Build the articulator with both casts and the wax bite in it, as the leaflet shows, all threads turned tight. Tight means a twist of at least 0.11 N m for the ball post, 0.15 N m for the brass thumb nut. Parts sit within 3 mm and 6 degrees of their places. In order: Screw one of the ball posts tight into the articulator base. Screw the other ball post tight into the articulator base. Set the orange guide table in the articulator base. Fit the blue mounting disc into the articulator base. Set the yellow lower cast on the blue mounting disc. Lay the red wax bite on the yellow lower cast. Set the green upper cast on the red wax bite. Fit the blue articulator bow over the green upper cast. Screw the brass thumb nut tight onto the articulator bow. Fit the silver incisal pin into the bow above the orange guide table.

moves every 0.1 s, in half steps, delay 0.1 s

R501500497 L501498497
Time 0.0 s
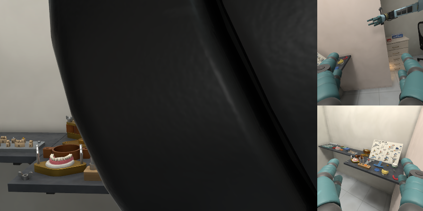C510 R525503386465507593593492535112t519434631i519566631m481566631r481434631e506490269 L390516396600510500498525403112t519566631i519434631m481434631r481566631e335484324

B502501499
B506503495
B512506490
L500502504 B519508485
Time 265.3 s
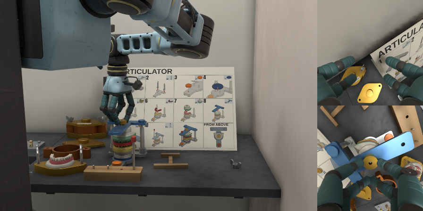C510 R466557545498600503431501427021t519482630i519519630m481506626r481495626e516495484 L455523604532579553577511437049t518533616i519467616m481468616r481532616e362473567

R520502504502650501500
R521502499500650500500
R521502497500650500500
R522502492500648500500e495520491
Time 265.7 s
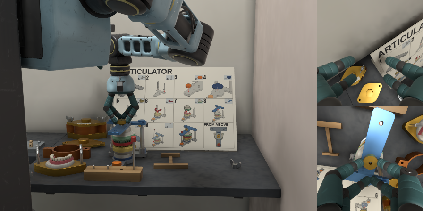C510 R469557547501600505400501503021t519482630i519519630m481506626r481495626e515499483 L455523604532579553577511437049t518533616i519467616m481468616r481532616e362473567

R519502487500648500500
R517502483500648500500
R514502480500650500500
R509502479501650498500
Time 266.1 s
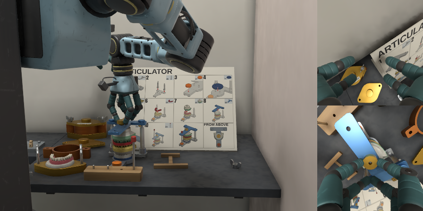C510 R472557545504600502435501576021t519482630i519519630m481506626r481495626e514503481 L455523604532579553577511437049t518533616i519467616m481468616r481532616e362473567

R506502477500650497500
R501502477498650499500
R498502477498650499500e480536483
R494502479500650500500e477536484
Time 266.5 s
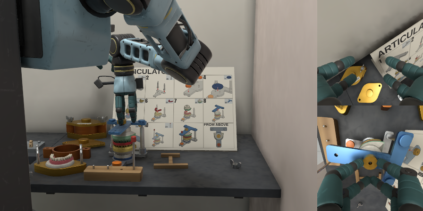C510 R473557542504600498513501599021t519482630i519519630m481506626r481495626e512509478 L455523604532579553577511437049t518533616i519467616m481468616r481532616e362473567

R490502481501650498500e473536483
R486502483500650497500e477526487
R483502486498650499500e485516493
R483502489498640499500e490510497
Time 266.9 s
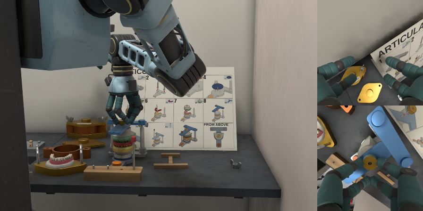C510 R472557539502600496582501557021t519482631i519518630m481506626r481495626e508515475 L455523604532579553577511437049t518533616i519467616m481468616r481532616e362473567

R485502493500618500500e488510495
R490502497500586500500
R495500496500550500500
hold
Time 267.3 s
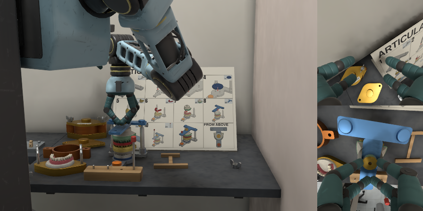C510 R469557538499600495600501491021t519482631i519518630m481506626r481495626e506517475 L455523604532579553577511437049t518533616i519467616m481468616r481532616e362473567

hold
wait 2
Rt500510497i500486495m500494497r500506497
Rt500502500i500498500m500499500r500501500
Rt500498500i500502500m500502500r500498500
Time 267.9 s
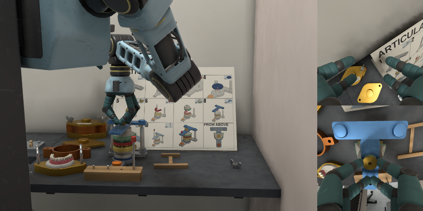C510 R469557538498600495598501481022t519481631i519519630m481507627r481494627e506517474 L455523604532579553577511437049t518533616i519467616m481468616r481532616e362473567

Rt500496500i500504500m500504500r500496500
R500500497t500493499i500507499m500510501r500489501
Rt500493500i500507500m500513503r500486503
Rt500495500i500504500m500513503r500486503
R500498497t500499501i500501501m500510503r500489503
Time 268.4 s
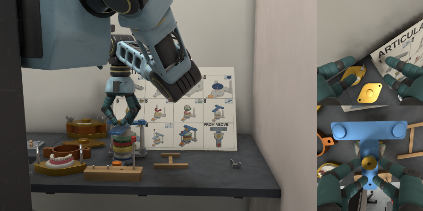C510 R469557538498600495598501481034t519475631i519525630m481514628r481486628e506517474 L455523604532579553577511437049t518533616i519467616m481468616r481532616e362473567

R503496497500492500500t500501500m500507502r500493502
R505494497500468500500e520480511
R510494498500438500500
R516496500500402500500r500498500e539460519
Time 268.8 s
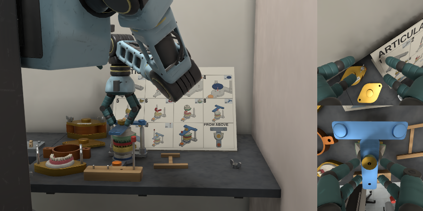C510 R469557538499600495599501486036t519474631i519526631m481524631r481476631e506517475 L455523604532579553577511437049t518533616i519467616m481468616r481532616e362473567

R519496502500376500500m500501500e537458518
R519498505500360500500r500499500e534456518
R519498508500356500500e529458516
R515498513502354501500e523460516
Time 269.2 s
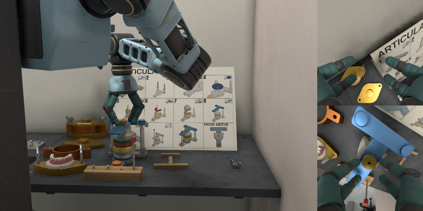C510 R472556538502600495589500546036t519474631i519526631m481525631r481474631e512510477 L455523604532579553577511437049t518533616i519467616m481468616r481532616e362473567

R513498516502354501500e519462515
R509498518500352500500e513462516
R503500518500352500500e509464518
R498498519500352500500
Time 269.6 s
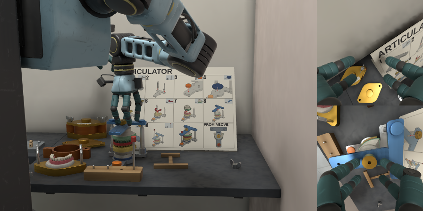C510 R474556541505600498525500597036t519474631i519526631m481526631r481474631e516504480 L455523604532579553577511437049t518533616i519467616m481468616r481532616e362473567

R493498518502354501500
R489498517502354501500
R486498514502354501500
R483498512502352501500
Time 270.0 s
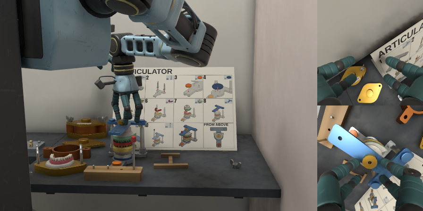C510 R473556545504600502445500584036t519474631i519526631m481526631r481474631e517499482 L455523604532579553577511437049t518533616i519467616m481468616r481532616e362473567

R479498506500352500500
R477500502500352500500
R478500498502354501500
R479498493502354501500
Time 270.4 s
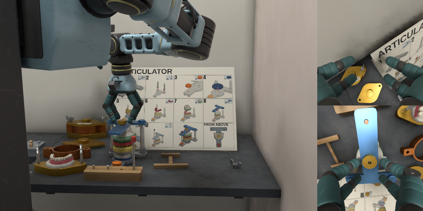C510 R470556547501600505401500515036t519474631i519526631m481526631r481474631e517495484 L455523604532579553577511437049t518533616i519467616m481468616r481532616e362473567

R480498489502352501500
R483498483503352500500
R485498480502352501500
R488498477500354500500
